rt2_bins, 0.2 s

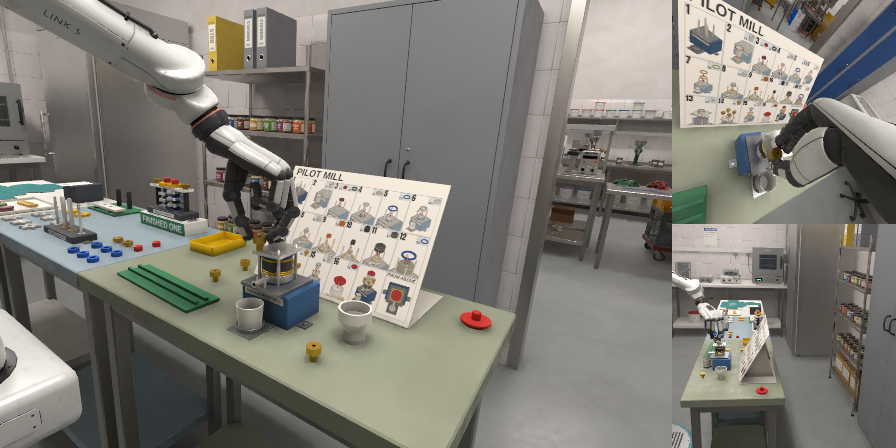R 494 -125 175, -1 -1 -100, 76 -65 0, 23, tips 22 45 176, 32 93 179, 9 87 178, -14 59 86, -30 57 78. Base. Camera 4 -630 371, 80 55 -25, 57 -82 5

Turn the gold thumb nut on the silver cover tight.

0 128 128 128 128 128 161 240 128 128 128 128 126 128 128 128 128 128 128 128 128 128 128 128 128 128
